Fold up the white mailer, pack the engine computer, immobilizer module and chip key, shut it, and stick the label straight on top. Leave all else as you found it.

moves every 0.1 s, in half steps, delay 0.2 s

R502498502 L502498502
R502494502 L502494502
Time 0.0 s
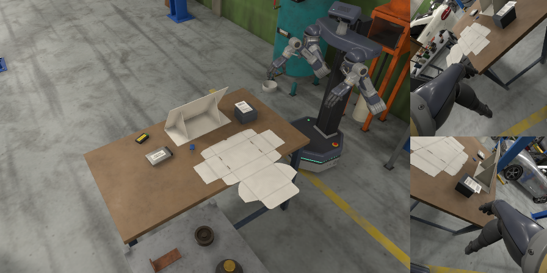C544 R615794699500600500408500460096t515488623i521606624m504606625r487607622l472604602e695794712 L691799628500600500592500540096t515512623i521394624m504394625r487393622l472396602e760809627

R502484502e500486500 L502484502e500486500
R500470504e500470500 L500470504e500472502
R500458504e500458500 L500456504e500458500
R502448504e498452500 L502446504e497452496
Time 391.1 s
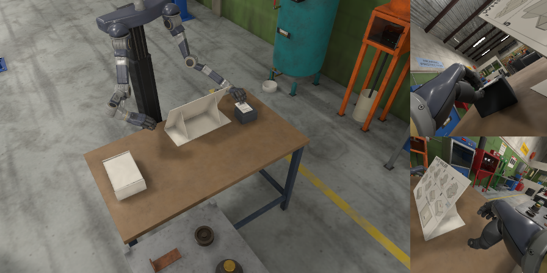C544 R406798586541588524589468467070t515505624i521589625m504589625r488590622l473590609e358782652 L550826667540550423477587544002t515462625i521445626m504445626r487445622l472445610e465787745

Lt501493497i500504498m500502498
L500502502t502488495i499505497m500503497r501503499
Li499506498r501503499
L498500504t501488496m500504499
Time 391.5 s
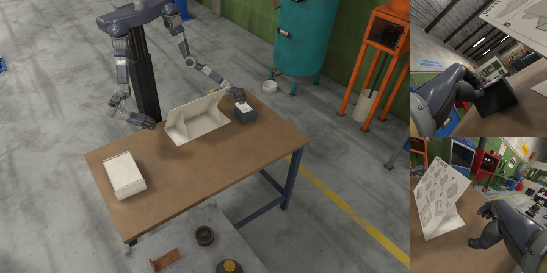C544 R406798586541588524589468467070t515505624i521589625m504589625r488590622l473590609e358782652 L550825667540550423477587544000t515461624i521447625m504446626r487449623l472450610e465787745

L500492504i500506498r501503498
L500482504r501504498
L500466502l500501500
L500452500i499507498m501504498r500501499
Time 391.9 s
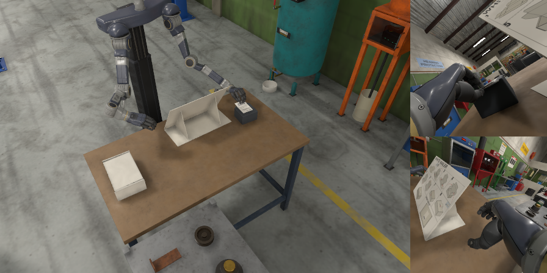C544 R406798586541588524589468467070t515505624i521589625m504589625r488590622l473590609e358782652 L550824667540550423477587544000t515460624i521447625m503447626r488449622l472450610e463788746

L500436502
L500424502
L495416505
L495418511
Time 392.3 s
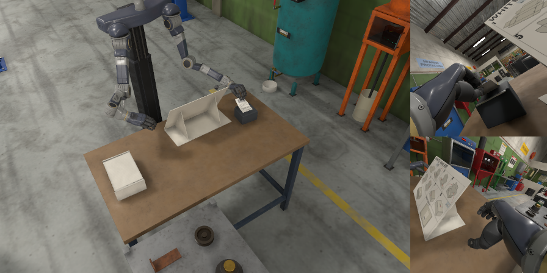C544 R406798586541588524589468467070t515505624i521589625m504589625r488590622l473590609e358783652 L550813667540550423477587544000t515458624i521447626m504447626r488451621l472451610e458790747

L495448509
hold
L500498502
L502498502
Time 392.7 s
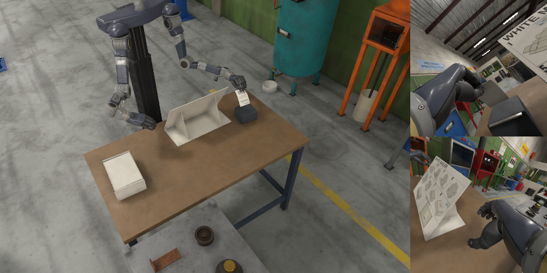C544 R406798586541588524589468467070t515505624i521589625m504589625r488590622l473590609e358782652 L549800668540550423477586544000t515458624i521447626m504447626r488451621l472451610e455792750

L497496510
L479490542502496502500
L461482576505494505500
L448476592507494505500
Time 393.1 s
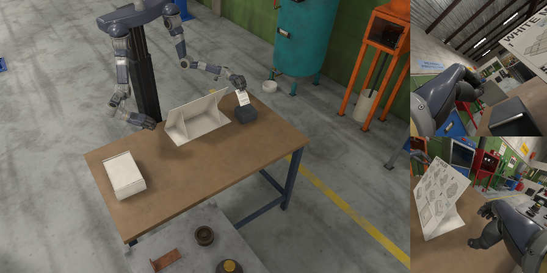C544 R406798585541588524589468467070t515505624i521589625m504589625r488590622l473590609e358782652 L549800670540550423476586544000t515458624i521447626m504447626r488451621l472451610e452793752

L447472590507492505500t500492497i500507497
L444462578509492505500
L440450563511492507500
L437434541513488510500
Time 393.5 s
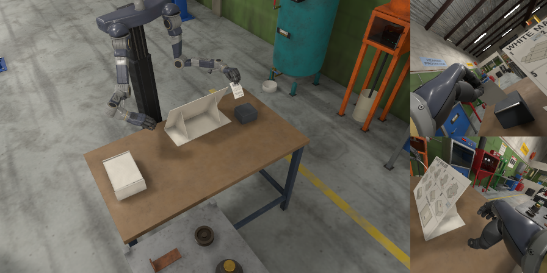C544 R406798586541588524589467467070t515505624i521589625m504589625r488590622l473590609e358782652 L538794689542556429470583548000t515459624i521448626m504447626r488451621l472451610e438798766

L433422518515486512500
L435412504515486512500
L438410498515486512500
L440412495515486510500
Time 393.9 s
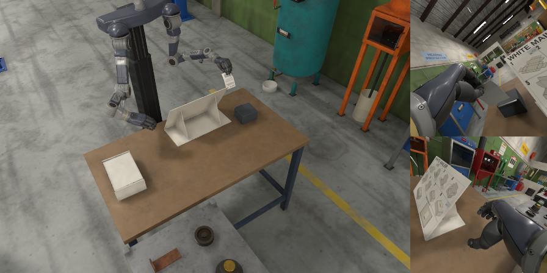C544 R406798586541588524589468467070t515505624i521589625m504589625r488590622l473590609e358782652 L524780696544566439460575553000t515459624i521448625m504447626r488451621l472451610e431798774

L446418497513486510500
L468448502507490507500
hold
hold
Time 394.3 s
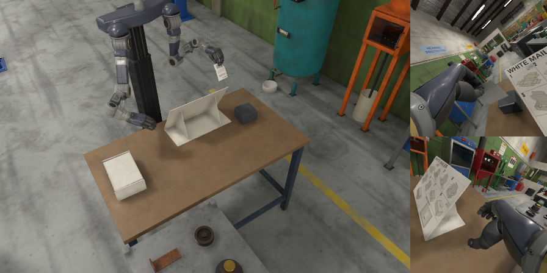C544 R406798586541588524589468467070t515505624i521589625m504589625r488590622l473590609e358782652 L511762695544575451450566556000t515459624i521448625m504447626r488451621l472451610e436798769

hold
hold
hold
B500498500
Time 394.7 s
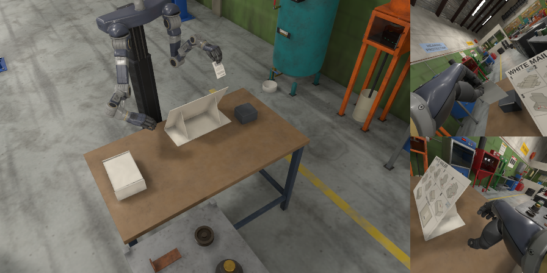C544 R406798586541588524589468467070t515505624i521589625m504589625r488590622l473590609e358782652 L511761696544575451449566556000t515459624i521448625m504447626r488451621l472451610e436798768

B499494500
B498488500
B497481500
B495475501
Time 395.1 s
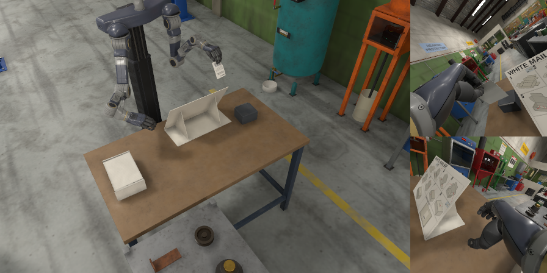C544 R405797585541588524589468467070t515505624i521589625m504589625r488590622l473590609e356782651 L510762695544576451449566556000t515459624i521448625m504447626r488451621l472451610e434798767

B494469501
B494463501
B493457501
B492453501
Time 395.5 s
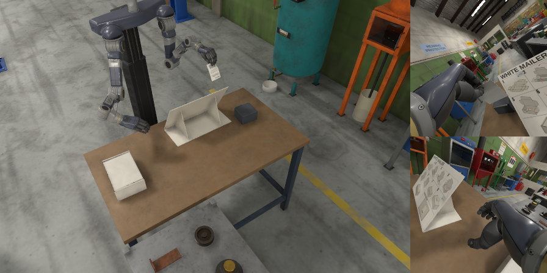C544 R394797577541588524589468467070t515505624i521589625m504589625r488590622l473590609e345782643 L499762687544575451449566556000t515459624i521448625m504447626r488451621l472451610e423798760

L496498500 B491448501
B490444501
B489441502
B489439502
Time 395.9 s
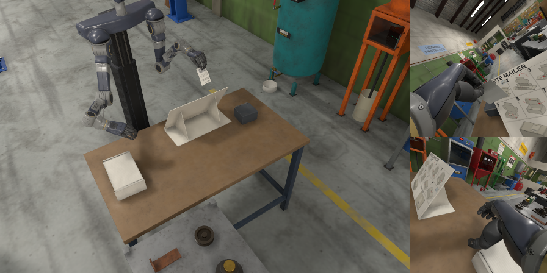C544 R376798564541588524589468467070t515505624i521589625m504589625r488590622l473590609e327782630 L480762675544576452449566555000t515459624i521448625m504447626r488451621l472451610e405798747

B489436502
B489434501
B488433501
B488433502
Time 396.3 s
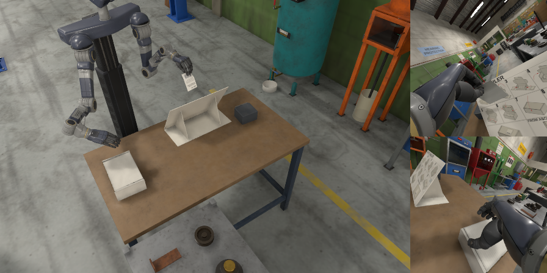C544 R353798548541588524589468468070t515505624i521589625m504589625r488590622l473590609e304782614 L457762659545576452448566555000t515459624i521448625m504447626r488451621l472451610e381798731

B489434502
B489435502
B489436501
B489438501
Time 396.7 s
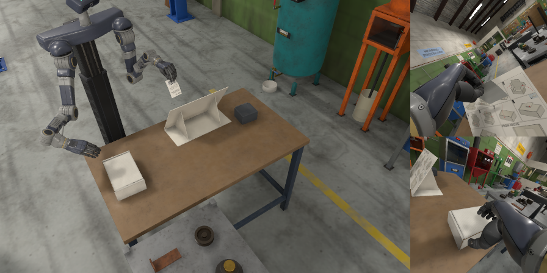C544 R330798531541588525589467468070t515505624i521589625m504589625r488590622l473590609e281782597 L433761642545575452448566555000t515459624i521448625m504447626r488451621l472451610e357798714

B490441501
Lm500505497 B490445502
B491449502
B492453501
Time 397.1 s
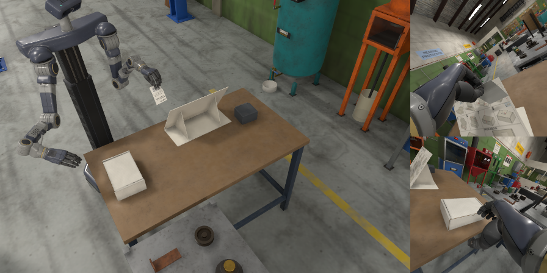C544 R309798515541588525589467469070t515505624i521589625m504589625r488590622l473590609e260782581 L411761627545575452448566555000t515459624i521448625m504447625r488451621l472451610e336798699

B493458501
B493463501
B494469501
B496475500
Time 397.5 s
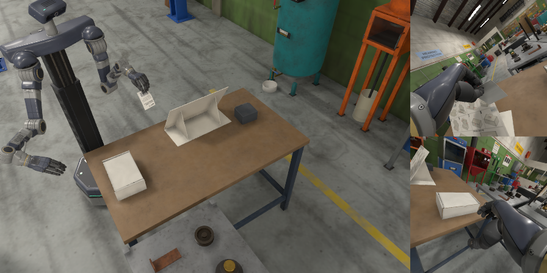C544 R294798504541588525589468469070t515505624i521589625m504589625r488590622l473590609e244782570 L396762617545576453448566555000t515459624i521448625m504448625r488451621l472451610e320798688

B497481500
B498487500
B499494501
B500497502
